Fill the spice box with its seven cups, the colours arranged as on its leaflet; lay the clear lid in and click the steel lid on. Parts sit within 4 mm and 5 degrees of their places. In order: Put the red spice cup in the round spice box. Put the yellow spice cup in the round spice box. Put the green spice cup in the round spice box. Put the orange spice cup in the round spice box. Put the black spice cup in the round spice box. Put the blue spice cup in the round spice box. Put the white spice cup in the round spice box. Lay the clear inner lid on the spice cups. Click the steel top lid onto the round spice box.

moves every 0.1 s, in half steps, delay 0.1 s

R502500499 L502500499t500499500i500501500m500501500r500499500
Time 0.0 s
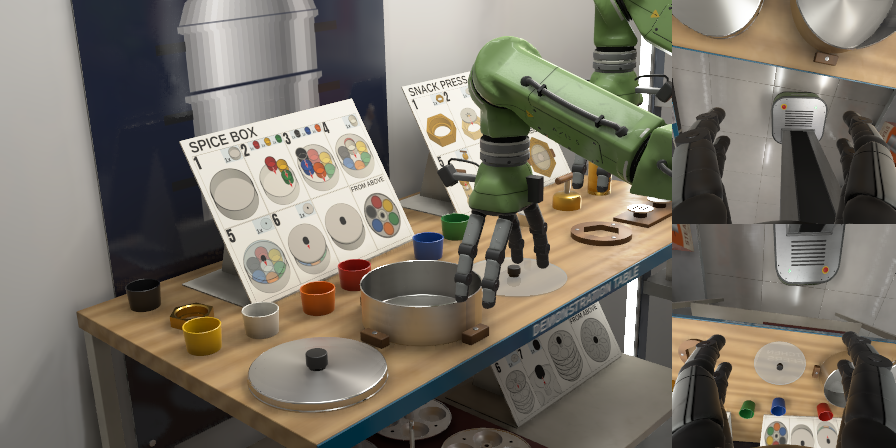C519 R600585561500600500439500421126t518426647i518574647m482574647r482426647e660549522 L549601503500600500561500579126t518574647i518426647m482426647r482574647e597554445

R497500500t500506500i500494500m500494500r500506500 L493498498t500494500i500506500m500506500r500494500
R491500502503502500500t500512500i500489500m500489500r500511500 L483494495t500488500i500512500m500512500r500488500
R481500505504504502500t500511500i500489500m500489500r500511500 L465488495t500489500i500511500m500511500r500489500
R469502509505506503500t500509499i500490499m500490499r500510499 L447482491t500491500i500511500m500511500r500489500
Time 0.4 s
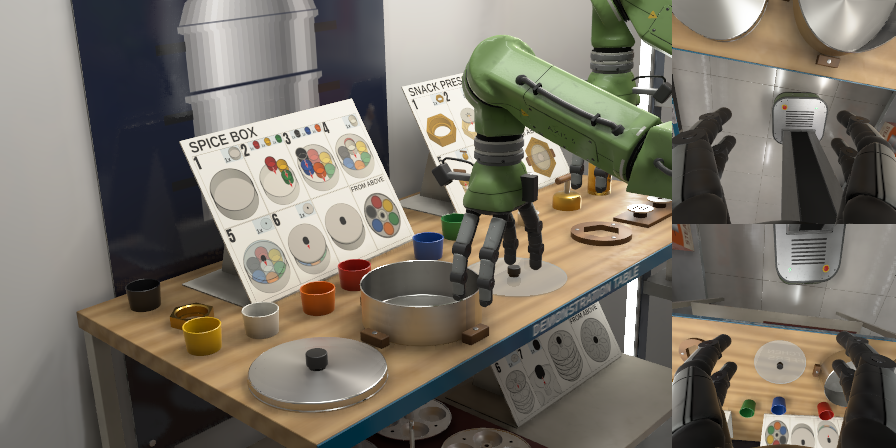C519 R597585562500600501437501422110t518437647i518563647m482563647r482437647e659550523 L545600502500600500562500579110t518563647i518437647m482437647r482563647e596553447

R459504513507508502500t500506500i500489500m500489500r500511500 L429478488t500494500i500511500m500511500r500489500e467496532
R453506515508510504500t500505500i500489500m500489500r500511500e480508511 L415476486t500495500i500511500m500511500r500489500e456494535
R448504516509510505500t500505500i500488500m500488500r500512500 L408472484t500495500i500511500m500511500r500489500e448484534
R446504515509510505500t500507500i500489500m500489500r500511500 L408470484t500493500i500511500m500511500r500489500
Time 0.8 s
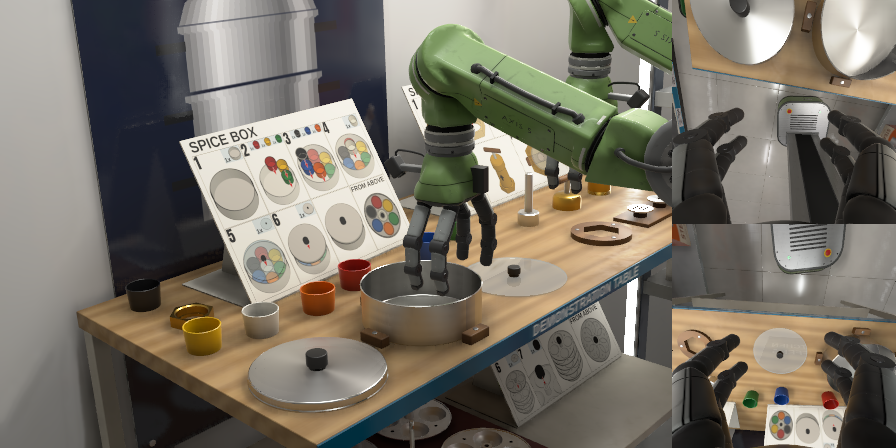C519 R587586565498600507432504427089t518445647i518550647m482550647r482450647e652552527 L527595500501600500561500579089t518555647i518450647m482450647r482550647e586551454

R448506516509510505500t500508500i500489500m500489500r500511500 L409472483t500492500i500511500m500511500r500489500
R450504514509510505500t500508500i500488500m500488500r500512500 L408470484t500492500i500511500m500511500r500488500
R450504514509510505500t500509500i500488500m500488500r500512500 L408470484t500491500i500512500m500512500r500488500
R448506516509510505500t500509500i500488500m500488500r500512500 L409470483t500491500i500512500m500512500r500488500
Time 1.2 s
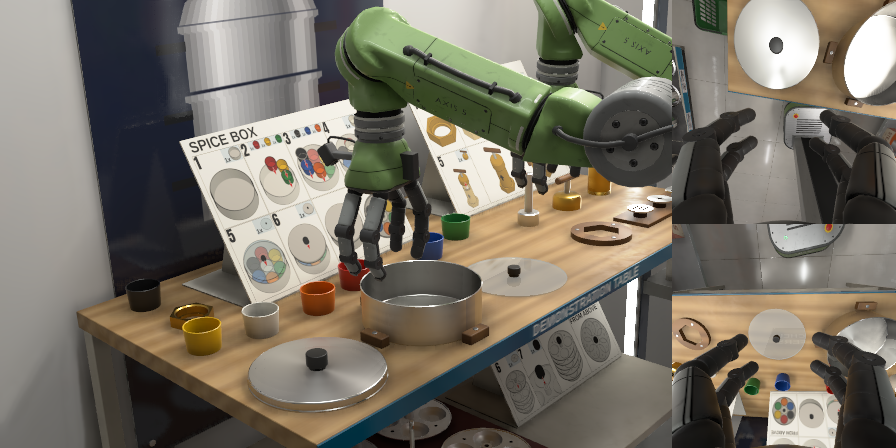C519 R575588569496599514427507432065t518455647i518536647m482536647r482464647e643555531 L507589496501600500562500579065t518545647i518464647m482464647r482536647e572545460

R448504516508508507500t500509500i500488500m500488500r500512500 L413472485t500492500i500512500m500512500r500488500
R450504514509508508500t500511500i500488500m500488500r500512500 L420474487t500489500i500513500m500513500r500487500
R451504516509510508500t500512500i500487500m500487500r500513500 L434478489t500488500i500513500m500513500r500487500e449464510
R451504516508510507500t500512500i500494500m500494500r500506500 L450482492t500488500i500506500m500506500r500494500e464462506
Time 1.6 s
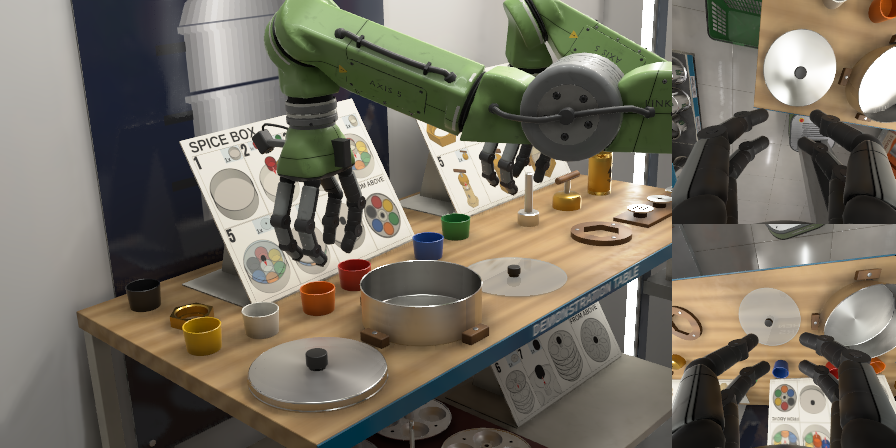C519 R563589573493598521422508438037t518468647i518522647m482522647r482478647e634558534 L489584493501600500562500579037t518532647i518479647m482479647r482521647e558538463

R451504516508510507500t500512500i500494500m500494500r500506500 L471488495t500487500i500506500m500506500r500494500e477474503
R451506516511510507500t500512500e477506506 L490494498t500493499i500503499m500502499r500498499e490494503
R451506516511508507500t500505498i500488496m500488496r500512496e486496501 L500496500t500494498i500513496m500513496r500487496e497502503
R450504514508508507500t500502500i500499500m500499500r500501500 Lt500497500i500501500m500501500r500499500
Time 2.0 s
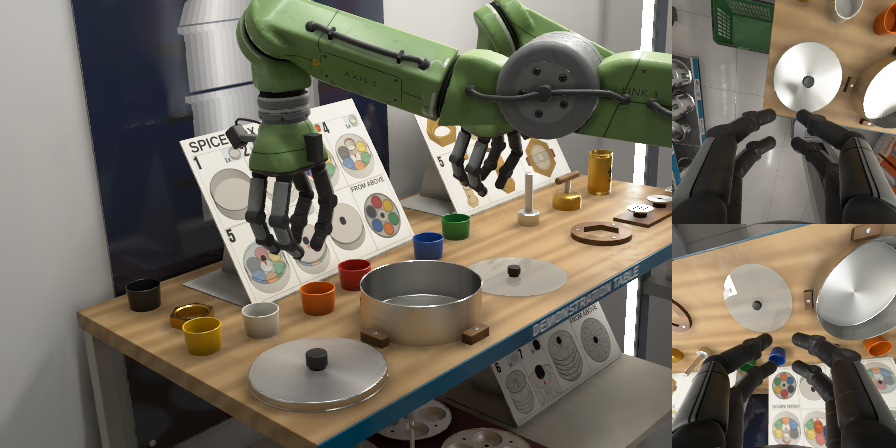C519 R553590576491596527418508444018t518482647i518516647m482516647r482484647e628558535 L484582493500600500562500579021t518520646i518484647m482484646r482516646e555534464

R451504516508510507500t500503499i500497499m500497499r500503499 Lt500497499i500503499m500503499r500497499
R450506517509510508500t500510497i500490496m500490496r500510496 Lt500491497i500510496m500510496r500490496
R450506517508508509500t500501501i500503501m500503501r500497501 Lt500500501i500498501m500498501r500502501
R451504516508508509500t500498502 Lt500498500i500503499m500503499r500497499
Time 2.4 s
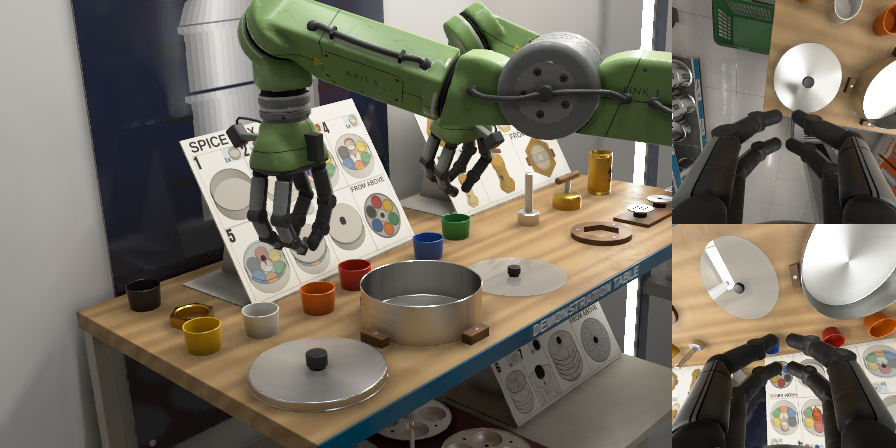C519 R540592580489593534413508451003t518488645i518508644m482508644r482492644e617556537 L484582493500600500562500579005t518513645i518493644m482492644r482507644e555534464

R451504516509508508500 Lt500502502i500492503m500492503r500508503
R451506516509508508500t500499500
R451504516508508509500
R451504516508508509500
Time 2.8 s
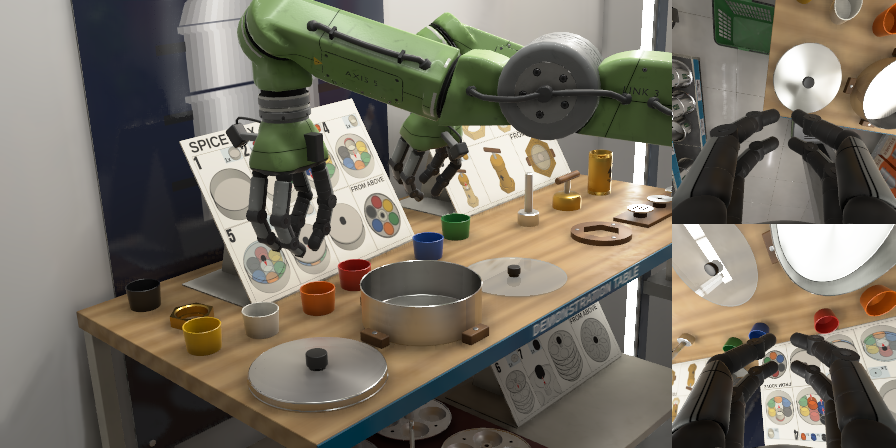C519 R528593584487591540409506458015t518484647i518515647m482515647r482485647e609554538 L484582493500600500562500579014t518515647i518486646m482485647r482514647e555534464

R451506516509508511500 Lr500501500
R453506518509510511500 Li500499500
R454506516508508509500
R456504515506506508500
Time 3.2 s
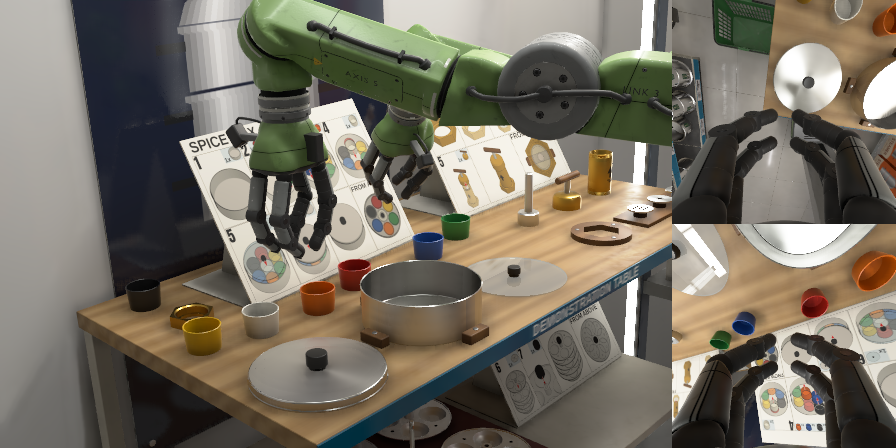C519 R517595588485587546406502465015t518484646i518515647m482515647r482485647e601551539 L484582493500600500562500579015t518516647i518485647m482485647r482515647e555534464

R464504513506506508500
R475502510505504506500
R487502506503502503500
hold
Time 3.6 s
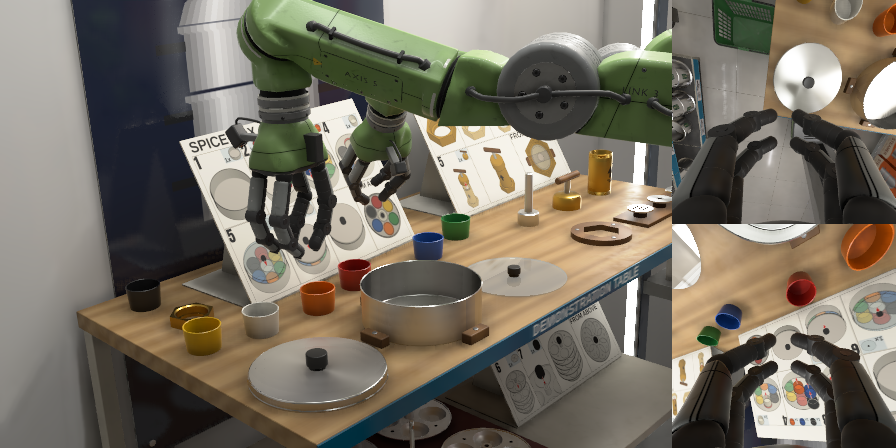C519 R510596590484585550405501468015t518484646i518515647m482515647r482485647e595547540 L484582493500600500562500579015t518516647i518485647m482485647r482515647e555534464

R503498500501500502500
hold
hold
hold
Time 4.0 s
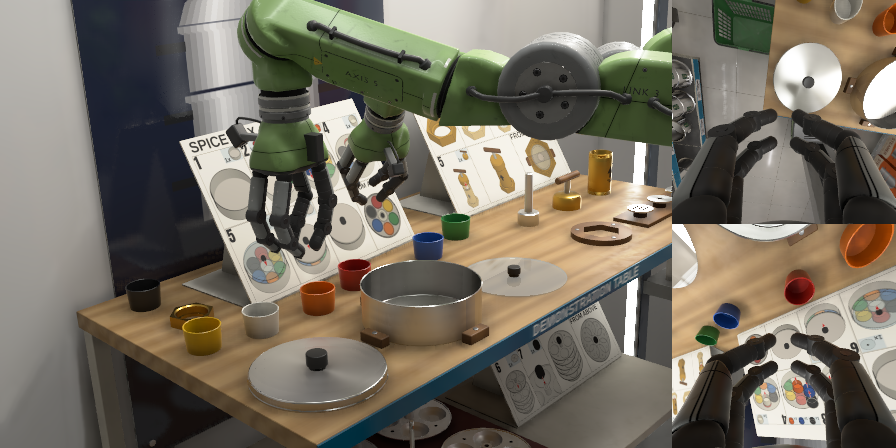C519 R510596590483585550405500468015t518484646i518515647m482515647r482485647e595548540 L484582493500600500562500579015t518516647i518485647m482485647r482515647e555534464

hold
R506498501 L504498499
hold
R506496501 L506496501
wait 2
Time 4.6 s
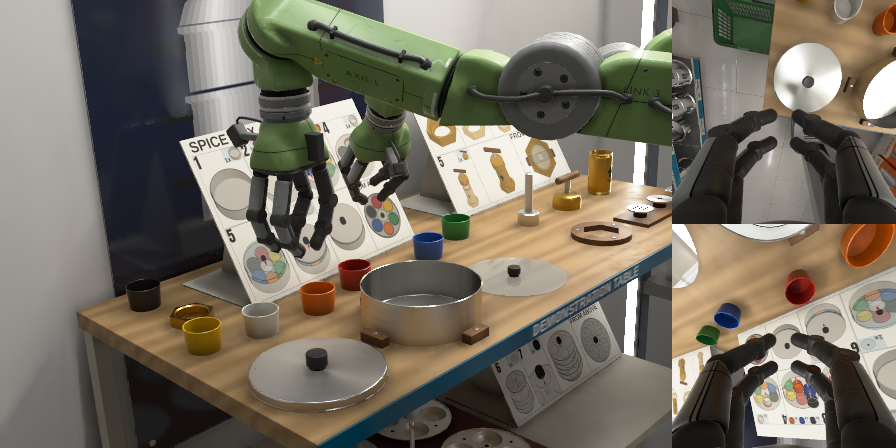C519 R510595590483585550405500468015t518484646i518515647m482515647r482485647e596548540 L485582493500600500561500579015t518516647i518485647m482485647r482515647e555534464

hold
R503504500e498506501 L503504500
R503516500e498520501 L503516500e498516501
R503532500e497536503 L503532500e498532501
R503544500e497546503 L503544500e497546503
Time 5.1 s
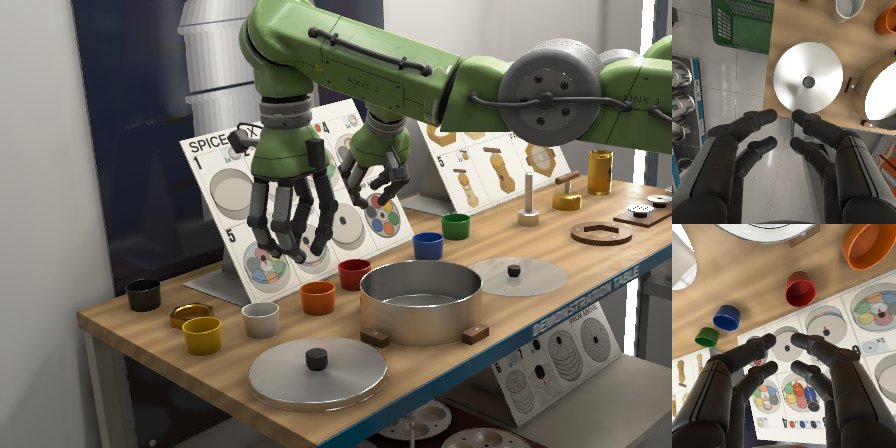C519 R510599590483585550405500468015t518484646i518515647m482515647r482485647e596552540 L485586493500600500561500579015t518516647i518485647m482485647r482515647e555538464

R504554502e498548501 L503552500e498554501
R503554500e498546501 L503554500e498552501
R504550499e498546501 L504550499e498550501
R504540499e498544501 L504540499e498544501
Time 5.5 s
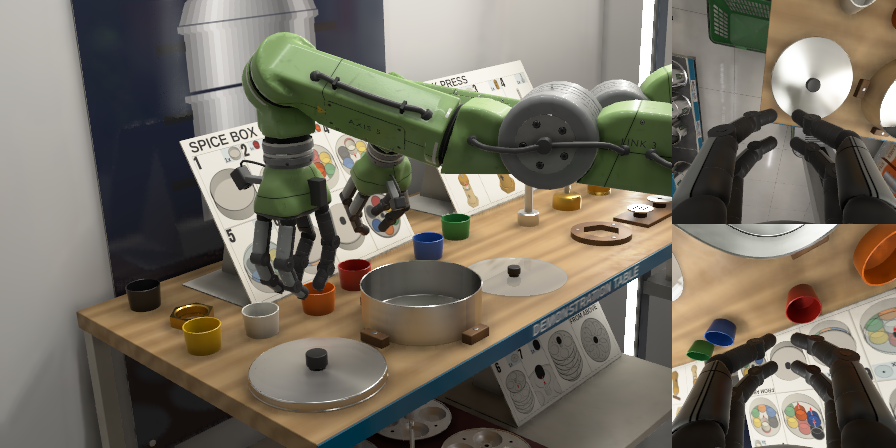C519 R510611590483585550405500468015t518484646i518515647m482515647r482485647e596563540 L485598493500600500561500579015t518516647i518485647m482485647r482515647e555550464

R504526499e497536503 L504526499e497534503
R503510500
hold
L503498500
